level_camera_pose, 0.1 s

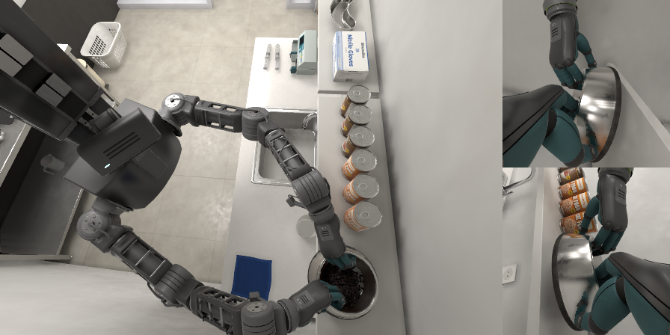R 150 711 -110, 59 75 -29, 67 -24 71, 24, tips 14 26 124, 21 65 126, 4 64 126, -13 67 121. L 204 706 14, 62 75 -25, 10 24 97, 24, tips 14 -28 124, 20 -67 125, 4 -67 126, -13 -69 122. Base. Camera 1281, -7 93 36, 100 7 0
R537678222559575471567476571024t500500500i500500500m500500500r500500500 L551676254562575475510524597024t500500500i500500500m500500500r500500500 B500500500

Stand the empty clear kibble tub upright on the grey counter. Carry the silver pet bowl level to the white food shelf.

R544679220559575470566476571009t504534487i499479493m501487495r500498499 L558677251562574475510525596010t504469488i500518494m500512495r500505499
